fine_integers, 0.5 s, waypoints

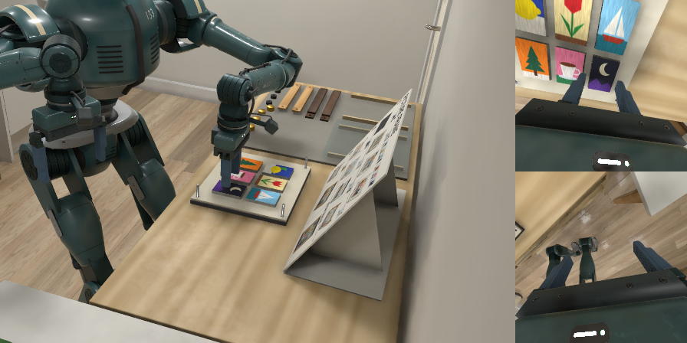R 327 -303 975, 0 -1 -100, 0 -100 1, 110. L 426 32 858, 0 0 -100, 39 -92 0, 54. Base. Camera 1136 -782 1504, -53 68 -51, 76 64 7
32690,-30262,97470,31328,-4,24,11000,42588,3179,85768,30775,6265,49,5374,0,0,0

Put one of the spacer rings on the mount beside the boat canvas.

32699,-30235,97508,31326,-3,25,11000,39330,12260,88577,30821,6265,-30,3574,-14,3,1
